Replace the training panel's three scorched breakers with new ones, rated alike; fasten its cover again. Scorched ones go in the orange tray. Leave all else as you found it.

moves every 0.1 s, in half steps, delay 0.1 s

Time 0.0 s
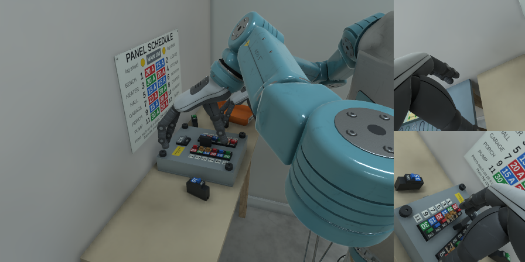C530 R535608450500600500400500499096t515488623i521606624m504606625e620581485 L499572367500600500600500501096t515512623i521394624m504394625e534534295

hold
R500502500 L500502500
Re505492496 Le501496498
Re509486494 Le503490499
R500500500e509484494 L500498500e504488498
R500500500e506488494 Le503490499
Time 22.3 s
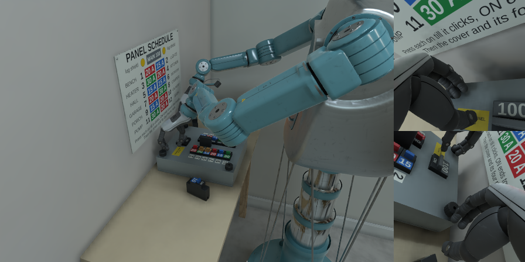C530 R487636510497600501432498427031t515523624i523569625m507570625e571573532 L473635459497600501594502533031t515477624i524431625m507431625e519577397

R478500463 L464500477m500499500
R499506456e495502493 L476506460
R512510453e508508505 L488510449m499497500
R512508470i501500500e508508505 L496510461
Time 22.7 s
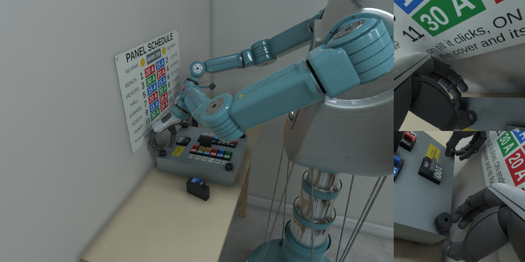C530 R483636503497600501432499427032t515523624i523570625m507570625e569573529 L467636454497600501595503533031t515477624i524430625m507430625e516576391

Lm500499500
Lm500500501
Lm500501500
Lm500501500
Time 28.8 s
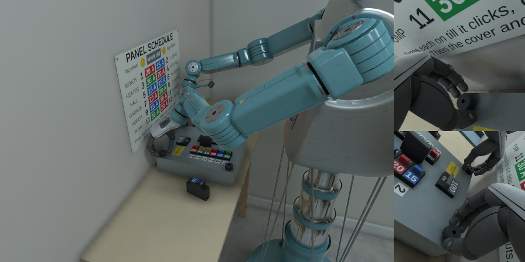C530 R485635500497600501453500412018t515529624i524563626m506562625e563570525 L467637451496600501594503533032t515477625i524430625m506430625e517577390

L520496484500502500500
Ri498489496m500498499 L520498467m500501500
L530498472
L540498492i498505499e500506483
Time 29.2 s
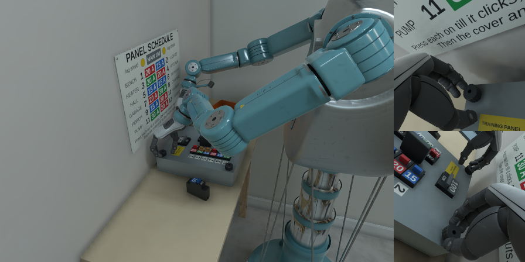C530 R485635500497600501453500412018t515529624i524562625m506562625e563570525 L472636446496600501594503533034t515477625i525426626m506430625e517579384

L540498515i498506499
L533498531i499507499
L517498541
L499498543
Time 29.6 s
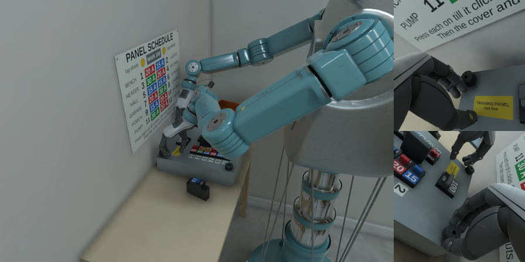C530 R485635500497600501453500412018t514529624i524562625m506562625e563570525 L478636451496600501594503533030t515477625i523432625m506430625e518580387

L487498541i501498500
L482498537
L471498526
L462500512
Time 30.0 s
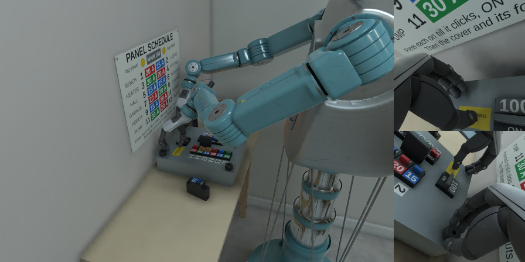C530 R485635500497600501453500412018t514529624i524562625m506562625e563570525 L474635458497600501595503532031t515477625i524431625m506431625e519578396

L459500494
L466500478
L484500461m500497501
L503502450m499496502e489504448
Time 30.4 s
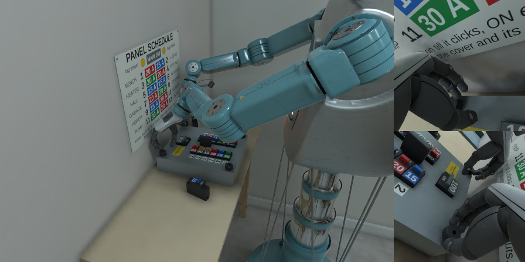C530 R485635500497600501453499412018t514529624i524563625m506562625e563570525 L468635456496600501595503532031t515477625i524430625m507430625e517577394

L515504443499498498500m499498501
L522504451
L533504473m500501500
L540504494i499502500m500502499
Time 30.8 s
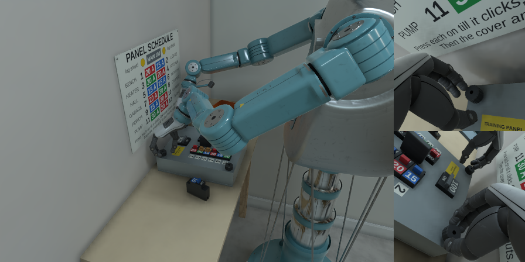C530 R485635500497600501453500412018t514529624i524562625m506562625e563570525 L472635446497600501594503533033t515477625i524428625m506428626e517578384

L539502513i499502500
L534502528
L516500539i500501500
L498500541
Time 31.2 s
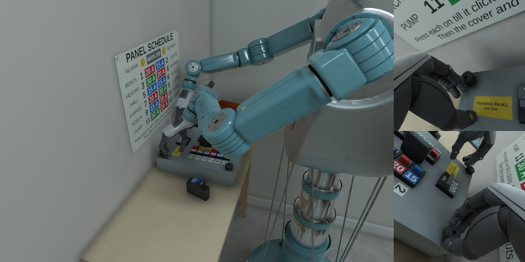C530 R485635500497600501453499412018t514529624i524563625m506562625e563570525 L478636451497600501594503533031t515477625i523431625m506430625e519580387

L486498542i501500500
L482498537
L472500523
L463500509
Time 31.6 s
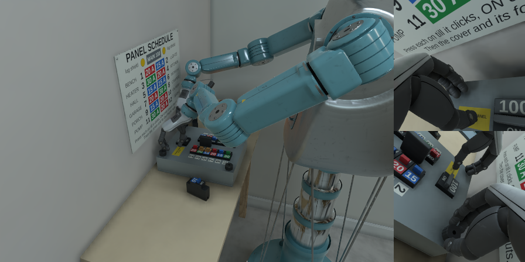C530 R485635500497600501453500412018t514529624i524563625m506562625e563570525 L474635459497600501594502533031t515477625i524431625m506430625e519578396

L459500494
L466502478e486490486
L484500463m500498501
Rt503513496m500498500 L502502454
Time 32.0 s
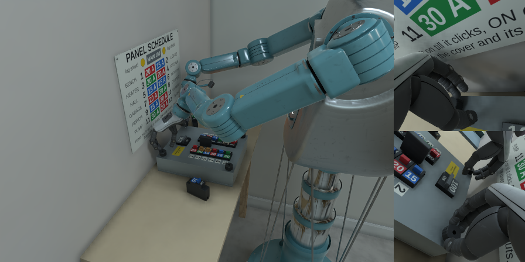C530 R485635500497600501453499412018t514529624i524562625m506562625e563570525 L468635455497600501595503533032t515477625i524431625m507429625e517576394

L502508465
L490510485m500503500
L489506498
Lm500501500
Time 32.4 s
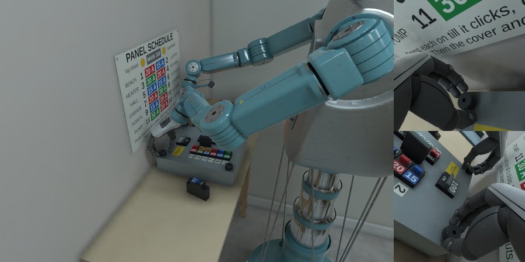C530 R485635500497600501453499412018t514529624i524563625m506562625e563570525 L467637451497600501594502533032t515477625i524430625m507430626e517577390

L500500500
hold
Lt500496500i500502500m500504499
L500500500500496500500t500494500i500505500m500506499
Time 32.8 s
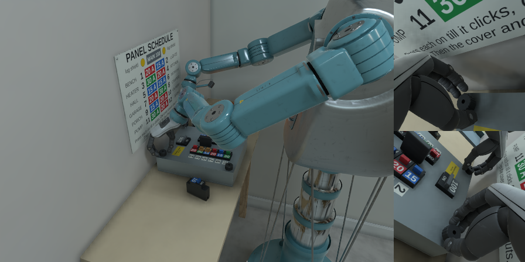C530 R485635500497600501453500412018t514529624i524563625m506562625e563570525 L467637451497600501594502533030t515476625i524431625m507431626e517577390

L500500500500490500500m500506500
L500500500500482500500t500495500i500505500m500505500
L500500500500474500500t500500499i500505500m500499500
L500500500502468499500i500505500
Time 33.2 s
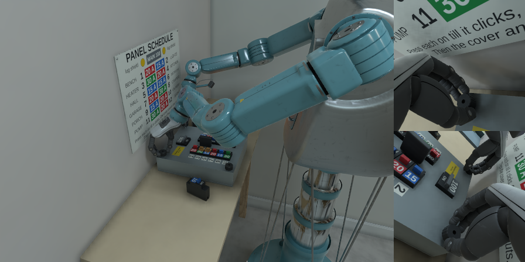C530 R485635500497600501453500412018t514529624i524563625m506562625e563570525 L467637450497600501590502544021t515472625i524437625m507435626e518577394

L500500500503464501500t500498500i499500500m500502500
L500498500501462502500t500492499i499502499m500505499
L500496500500464500500t501487497i499504498m500507498
L500490500500472500500t500490498i499504499m500505498
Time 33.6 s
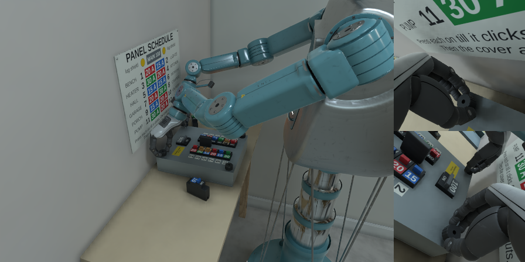C530 R485635500497600501453500412018t514529624i524563625m506562625e563570525 L467636450497600501575502567019t516471624i524437625m507436626e520575402

L500488500500480500500t500490497i499504499
L500492500t500490497m499506498
hold
L500500500500500500500t501489497i499505498
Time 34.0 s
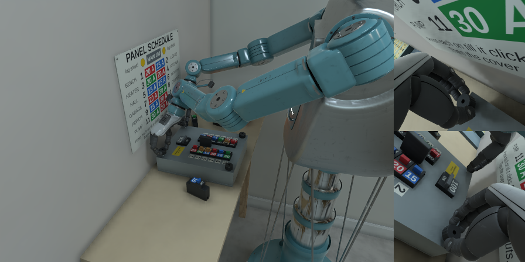C530 R485635500497600501453500412018t514529624i524563625m506562625e563570525 L467635450497600501568502573018t515470624i524437625m506436626e521574405

hold
R500498500 L500498500
R500482500 L500482500m500506497
R506466504 L499468498500504500500t500488497
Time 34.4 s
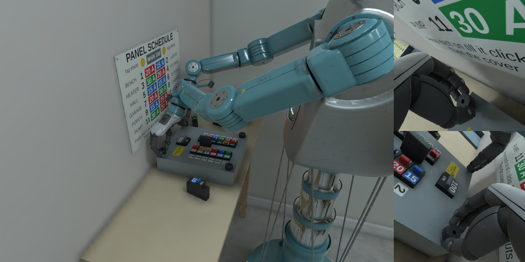C530 R485633500497600501453500412018t514529624i524563625m506562625e564570525 L467633450497600501568502573018t516470624i523438625m506436625e520574405

R532468524 L500472494500514500500e483498466
R563480543 L501482487500526500500e479504448
R581492557 L505490483500532500500t500487497i500505499m500507498
R585502558 L505496483499534498500t500486496i500506499
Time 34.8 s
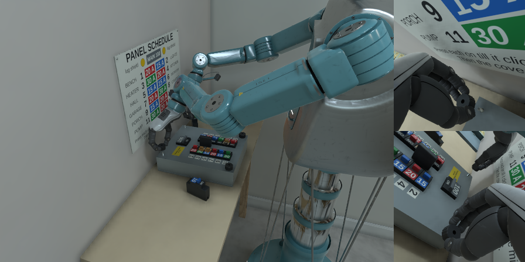C530 R496628508497600502453500412018t514529624i524563625m506562625e576570538 L467629448496600502579502561018t515470624i524438625m506436625e516575395

R578520554 L504498482499536498500
R564542545 L503500480500536500500i499506498m499508497
R537570525e527518503 L501500480500536500500
R512590508e499526479 L502500482500536500500
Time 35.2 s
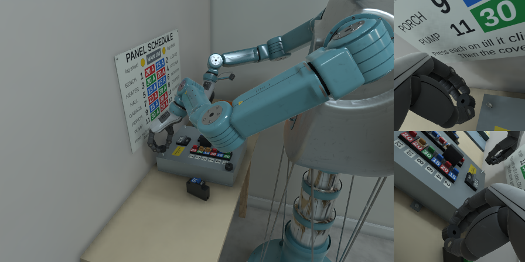C530 R509637517497600501453499412018t514529624i524563625m506562625e588573545 L468628444497600502592502538018t515470624i524438625m506436626e514576383

R500584500 L502500482502536499500
R500566500 L504502482502536499500
R500544500 L504500482500536500500
R500528500 L504500482500536500500
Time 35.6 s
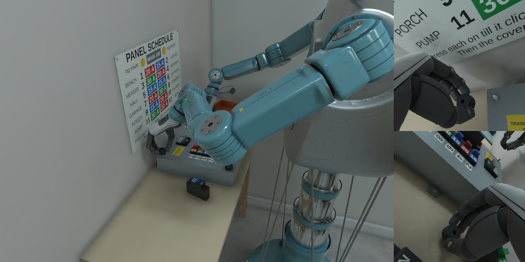C530 R509652517497600501453499412018t514529624i524563625m506562625e585578539 L469628440498600503599502512018t515470624i524438625m506436625e514575371

R500514500 L502500482499536498500e495484451
Rt504513496 L502500482499534498500e495480453
L502500482500534500500
L504502482500536500500
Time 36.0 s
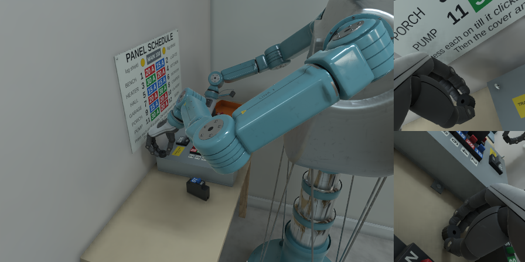C530 R509653518497600501453499412018t515529624i524563625m506562625e585579538 L469628437499600503599502486018t515470624i524438625m506436625e513572361

L504506482502536499500
L502510482502536499500
L503524484500534500500
L503542486500530500500
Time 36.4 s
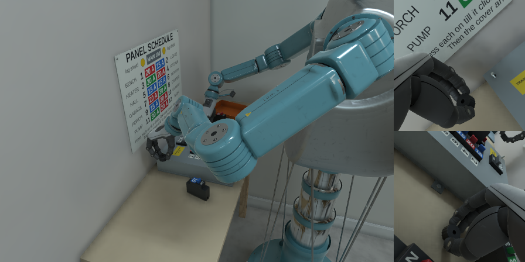C530 R509653517497600501453500412018t515529624i524563625m506562625e585579538 L470631433500600503592502460018t515470624i524438625m506436625e514570352

L501568491500518500500
L500586496
L500582500e512530521
L500564500e508522521
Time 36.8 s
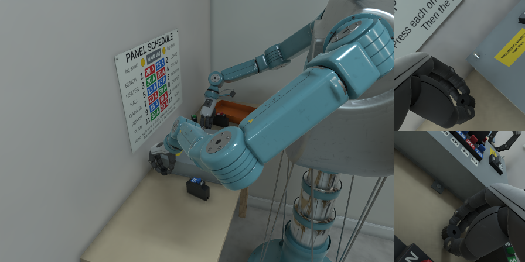C530 R509653517497600501453500412018t515529624i524563625m506562625e585579538 L470647432500600503588501453018t515470624i524438625m506436625e517575354

L500542500
L500528500
hold
L500502500
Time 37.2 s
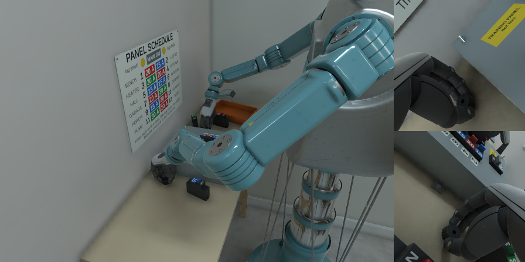C530 R509653517497600501453500412018t515529624i524563625m506562625e585579538 L470654432500600503588502453018t515470624i524438625m506436625e518578356

Rt502512497 L499502498
hold
hold
hold
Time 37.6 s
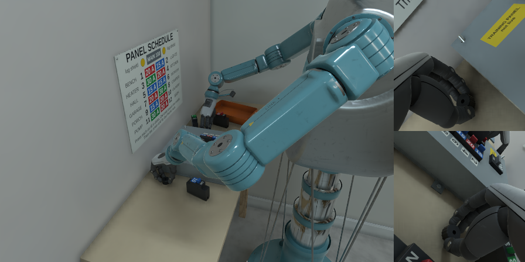C530 R509653517497600501453500412018t515529624i524563625m506562625e585579538 L470654432500600503588502453018t515470624i524438625m506436625e518578356

R497500499
hold
R498502501
hold
hold
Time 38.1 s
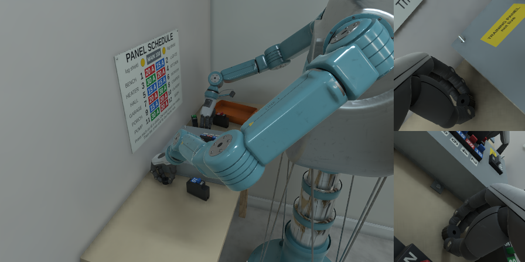C530 R509653517497600501453499412018t515529624i524563625m506562625e584579538 L470654432500600503588502453018t515470624i524438625m506436625e518578356

Rt502509498i499492498 Lt501490498i499504499m500506498
Rt501503499i500497499m500499500 L500504500t500497499i500501499m500502499
Rt500499500i500501500m500501500 Lt500501500i500499500m500499500
Rt500499500m500502500 L500502500t500501500i500499500
R500500500t500498500i499502500m500502500 L500500500t500501500i500498500m500498500
R500496500t500498500i500502500m500503500 L500496500t500502500i500497500m500497500
R500480500t500494500i500506500m500507500 L500478500t500506500i500494500m500494500
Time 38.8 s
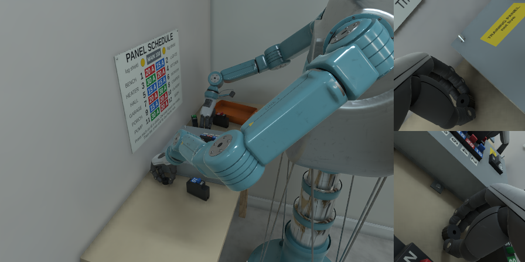C530 R509653517497600501453500412023t515526624i524565625m506564625e585579538 L470654432500600503588502453022t515472625i524436625m506434625e518578356

R500460500t500496500m500507500 L500456500t500505500
R498434501 L501430502i500496501
R499416498 L503414501
R505410492500504500500 L513408500499506498500e483456472
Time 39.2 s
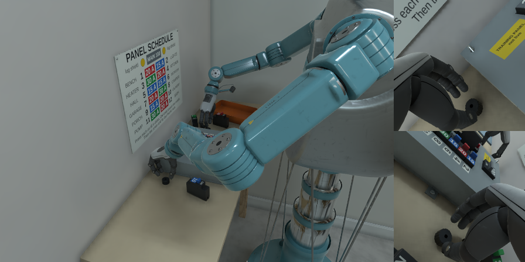C530 R509643517497600501453500412033t515522624i524570626m506571625e587575543 L470643432500600503588502453033t515477624i524430625m506429625e516572352

R517418483499512498500 L527418498499514498500m501500500e486456469
R531446467499522498500 L551450498500524500500
R543480450499530498500 L571482497498532501500
R551498443497534499500t501500501e550496520 L582498497497536499500
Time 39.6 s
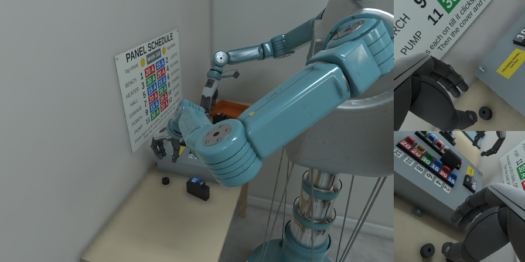C530 R514629512498600502443500418034t515522624i524571626m506571625e596571550 L478629431500600503582502442033t515477624i524429626m507429625e516566345

R551500441497536499500 L582500497497536499500
R551500441497536499500 L580500498500536500500
R551500441497536499500 L580502498500536500500
R551500443497536499500 L580502496497536499500
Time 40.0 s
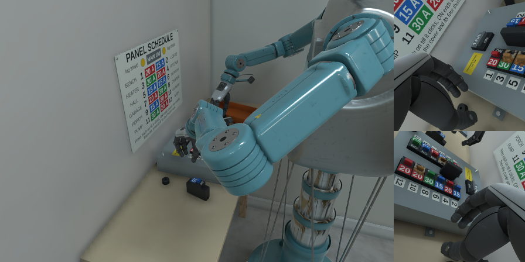C530 R525629500499600502424500435034t515522625i524571626m506571625e605572551 L495628431500600502563501423033t515477624i524429626m507429625e518565339

R549500443497536499500 L580500496497536499500
R547500444497536499500 L580500496498536501500e503490486
R547500444499534498500 L580502498500536500500
R544504447500532500500 L571502497500534500500
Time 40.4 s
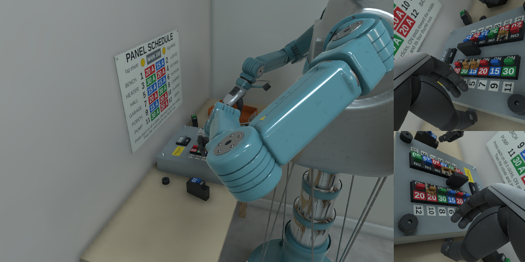C530 R535629487500600500410500457034t515522625i524571626m506571625e611580547 L513629430500600500540500409033t515477624i524429626m507429625e519564336

R538510454500530500500 L561506499499528498500
R526524471500520500500 L542516499497518499500
R512538487500508500500 L523520500500514500500
R503542497 L508516499500524500500
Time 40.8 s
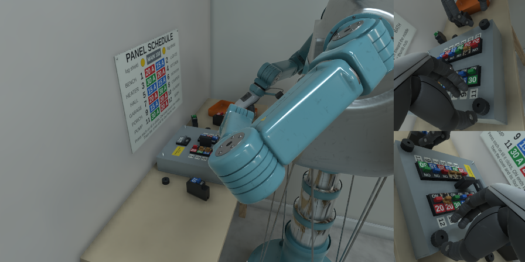C530 R542632479500600500403500474034t515522625i524571626m506571625e615587540 L524631430500600500523500403033t515477624i524429626m507429625e520565336

R500534500 L502508499500540500500
R500518500 L500502500500560500500
R500506500 L501500502499574498500e445430542
L498498501499578498500
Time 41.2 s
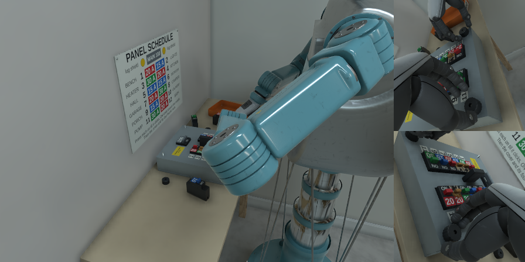C530 R543638479500600500404500474034t515522625i524571626m506571625e616588539 L525632429500600500489500401033t515477624i524429626m507429625e513556340

L494498500498574501500
L496498501500576500500
L500500500500582500500
L503498501501588497500
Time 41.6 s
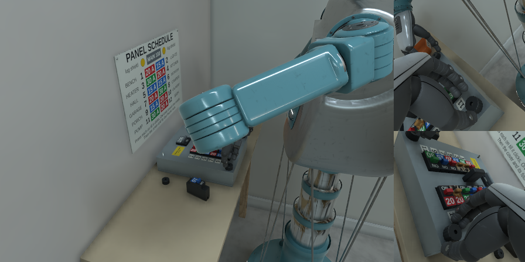C530 R543638479500600500404500474034t515522625i524571626m506571625e616588539 L524632429499600499437499422033t515477624i524429626m507429625e507551351

L503498501499592498500
L503500501500588500500e485506574
L501500502500576500500
L500504500500558500500
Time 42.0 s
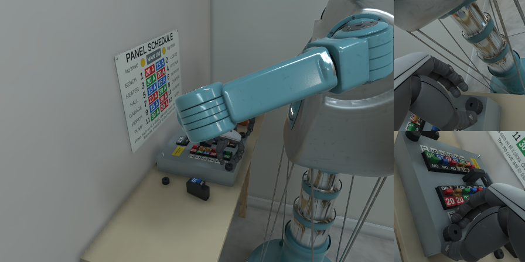C530 R543638479500600500404500474034t515522625i524571626m506571625e616588539 L525632430500600500403500475033t515477624i524429626m507429625e504553365

L500516500500530500500
R500500500 L500526500
L499528498
L499522498
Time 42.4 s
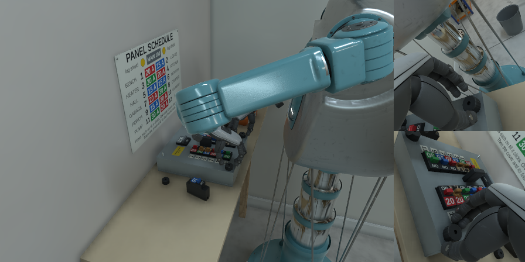C530 R543638479500600500404500474034t515522625i524571626m506571625e616588539 L525636430500600500400500495033t515477624i524429626m507429625e504556370

L502512499
hold
hold
Rt500503500i500498500m500498500 Lt500498500i500503500m500502500
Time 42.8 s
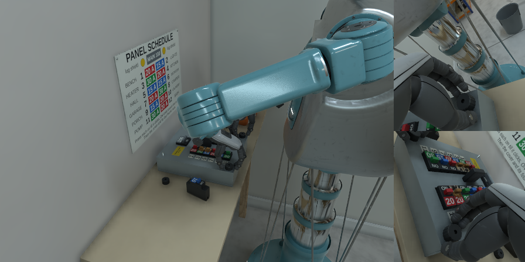C530 R543638479500600500404500474034t515522625i524571626m506571625e616588539 L525638429500600500400500494033t515477624i524429626m507429625e505557370

Rt500506500i500495500m500495500 L498500501500498500500t500494500i500507500m500505500
R500500500499496498500t500506500i500495500m500495500 L498500501500496500500m500505500
R500500500500494500500t500506500i500494500m500495500 L500500500500494500500t500495500i500507500m500505500
R500500500500490500500t500505500i500494500m500495500 L500500500500490500500t500495500i500507500m500505500e498492494
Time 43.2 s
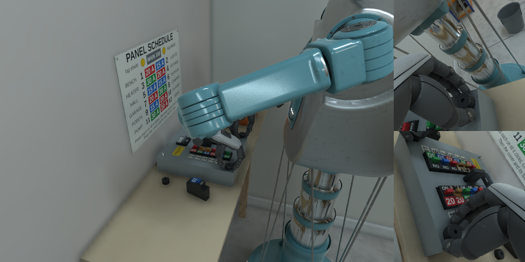C530 R543638479500600500404500472023t516528625i524565626m506566625e616588540 L525638429500600500400500492022t515473625i524436626m507434625e505557369

R500500500500478500500t499500500i500494500m500495500 L500500500500478500500t501500500i499502499m500505500
R500502500499444498500i500499499m500494499 L500500500501444502500i499501499m500506500
R502502499499410498500t500508498i499496499m500498499 L500502500501412502500t501490497i498508498m499504498
R502500499499398498500t501517495i499492497m500496497 L498500501500400500500t502480494i498512497m499507496e514488418
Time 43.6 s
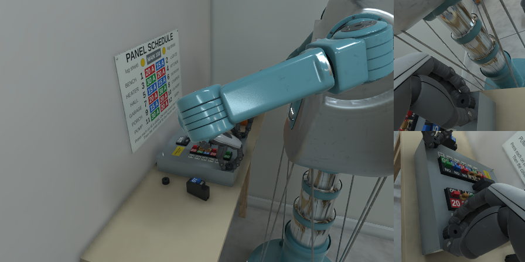C530 R542638479500600501422501437020t515528625i524564626m506562626e610580547 L525638429499600500411499455020t515472625i524438626m507437626e506556360

R502500499498402501500t502525492i498487496m500492496 L496500500500400500500t502474491i498514495m499510494
R500498500498412501500t503525491i498486495m499490495e430454511 L496500500501408502500m499511495
R500498500497420499500m499489496 L498500501503420501500e516496451
R500498500499426498500 L501500502502428499500t503477492i497513496e535534444
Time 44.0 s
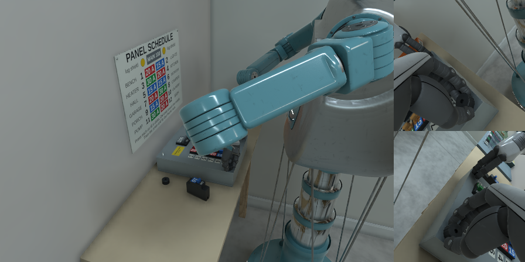C530 R543638479500600500477500403016t515531624i525563626m506562625e596570550 L525638429500600499457499410017t514470624i525440625m506437625e509553348

R500498500500424500500 L501500502502426499500e557568436
R500498500500418500500 L498500501500418500500
R500498500500414500500 L498500501501412502500
R502498499500416500500 L496498501501414502500e566576478
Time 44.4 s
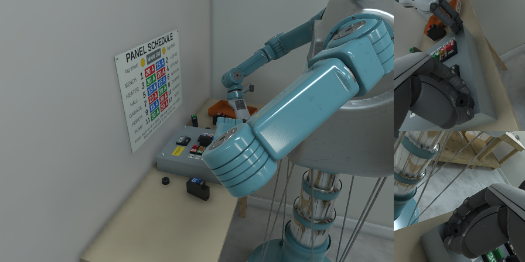C530 R542638479500600500535500406016t515531624i525563626m505562625e583570544 L525638430500600499514499401017t513470624i524440626m506437625e521568337

R502498499500428500500 L496498500501426502500
R500498500500458500500 L496498500501456502500
L497498499501484502500
hold
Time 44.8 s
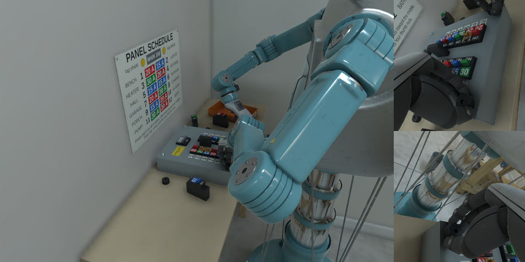C530 R542638479500600499564499423016t515531624i525563626m505562625e576570538 L525638430500600500547500412017t514470624i524440626m506437625e529577336

hold
Rt502517495i497490497m500493497 Lt502483495i498509497m500508497
R503496501500500500500t500505499i499497499m500498499 L498496501t501495499i499503499m500502499
Rt500499500i500501500m500501500 Lt500501500i500499500m500499500
Rt500499500i501501500m500501500 Lt500501500i500499500m500499500
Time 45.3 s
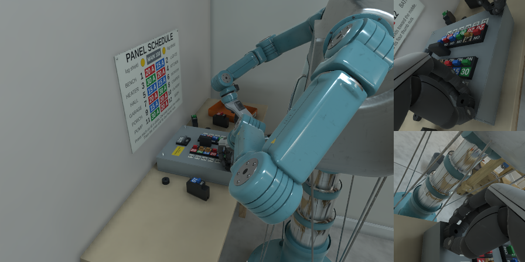C530 R543638479500600499564499424019t515529625i525564626m505563625e576570539 L525638430500600500548500412020t514472625i524438626m506436625e529577336

R500498500t501499500i500502500m500502500 Lt500501500i500499500m500498500
Rt501498500i500502500m500502500 Lt500502500i500498500m500498500
Rt501495500i500506500m500506500 L500500500t500505499i500492499m500494500
Ri500505500m501506500 Lt500505500i499491499m500496500
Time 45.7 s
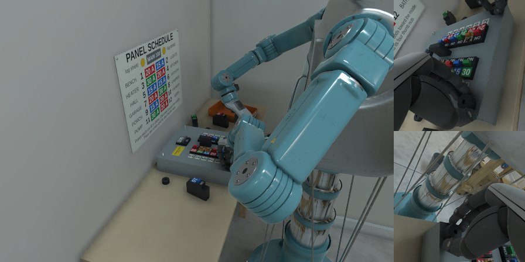C530 R543637479500600499564499423025t515526625i525567626m505566626e576570539 L524637430500600500547500412026t514475624i524435626m506433625e528576336

Rt500497500i499503500m501504500 Lt500502500i499495499
Rm501501500
Lt501499500i500501500
L502502499t501499500
hold
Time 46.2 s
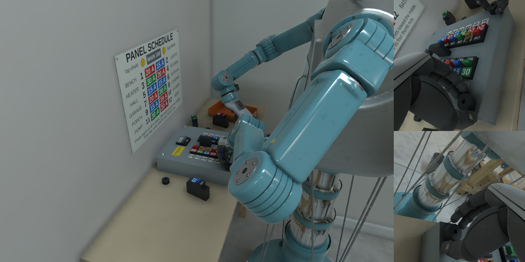C530 R543637479500600499564499423032t516524625i524570626m506570626e576570539 L525637430500600500547500412031t515477624i524430625m506430625e528577336

hold
hold
R494498507 L504496492
R490494514 L505494483
R506494523503500501500 L488494479
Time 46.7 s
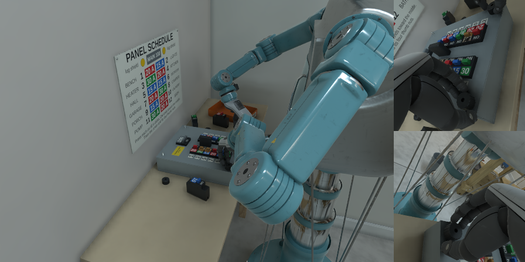C530 R542637480500600499564499423032t516523625i524571626m506571626e576569539 L525637428500600500547500412032t515476624i524430625m506430626e529576334

R523498532 L471498474
R515500539m500495498 L477500466m501501500
R494500541 L497500458i499505499
R474500533500500500500m500493498 L518502461i499506499
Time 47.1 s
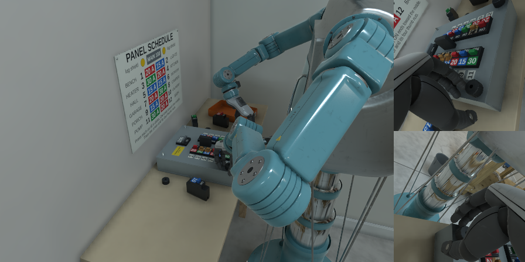C530 R544637487500600500564500423034t516523625i524570626m507574626e579568543 L522636422499600500547500412033t515476624i524426626m507430626e530571329

R461500521m500492498 L532502471i500508499
R458500501m499493498 L541500491i500507499
R460500483m499496499 L541500508i500503500
R464500473m500500501 L539500518i500498500
